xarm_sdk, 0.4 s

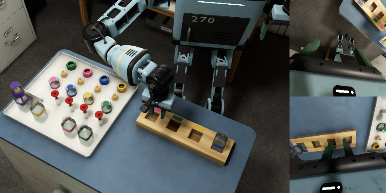R 492 -195 965, 0 -1 -100, -28 -96 1, 32. L 273 207 1197, 0 0 -100, 0 -100 0, 110. Base. Camera 1187 -163 2019, -59 -7 -81, -12 99 0
right.set_servo_cartesian([491.8, -195.3, 964.9, 179.7, -0.1, -16.1])
right.set_gripper_position(244)
left.set_servo_cartesian([272.9, 206.7, 1196.8, 179.8, -0.1, 0.0])
left.set_gripper_position(850)
base.move(0.0, 0.0, 0.0)

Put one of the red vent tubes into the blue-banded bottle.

right.set_servo_cartesian([479.6, -293.5, 935.4, 179.7, -0.1, -14.4])
left.set_servo_cartesian([272.8, 206.5, 1196.7, 179.8, -0.2, 0.0])
